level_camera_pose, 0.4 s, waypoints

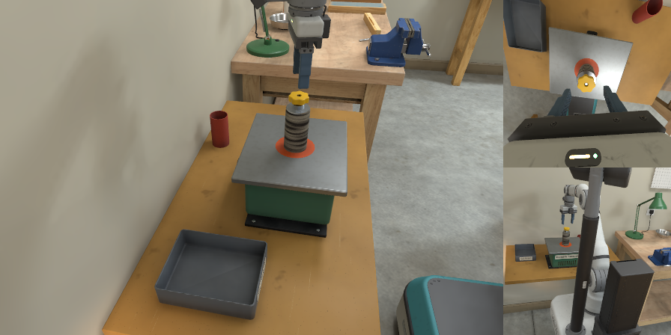R 97 306 690, 0 100 0, -5 0 100, 62. Camera 632, -1 62 78, 100 1 0
R524576422500600500495500600062

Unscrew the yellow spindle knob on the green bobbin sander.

R524588422500600500495500600054
